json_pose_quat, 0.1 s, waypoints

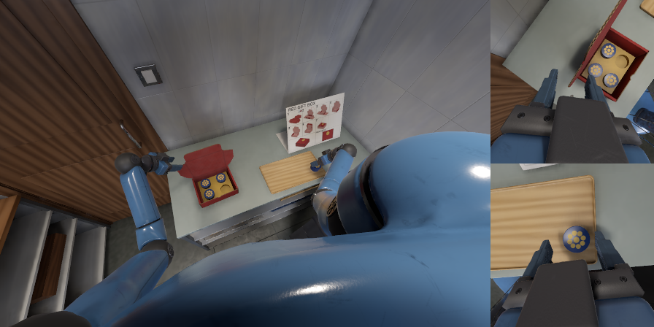R 438 -623 82, 38 3 -93, 6 -100 -1, 76. L 602 136 247, 37 -47 -80, -88 -46 -13, 50. Base. Camera 96 -26 897, 50 -19 -84, -35 -94 0
{"right": {"position": [0.438, -0.623, 0.082], "rotation": [0.008, -0.981, -0.028, -0.193], "gripper": 0.076}, "left": {"position": [0.602, 0.136, 0.247], "rotation": [0.106, 0.802, -0.508, 0.297], "gripper": 0.050}, "base": [0.000, 0.000, 0.000]}

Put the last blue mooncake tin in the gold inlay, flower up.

{"right": {"position": [0.437, -0.628, 0.083], "rotation": [0.006, -0.981, -0.026, -0.192]}, "left": {"position": [0.602, 0.137, 0.247], "rotation": [0.105, 0.803, -0.505, 0.297]}, "base": [0.000, 0.000, 0.001]}
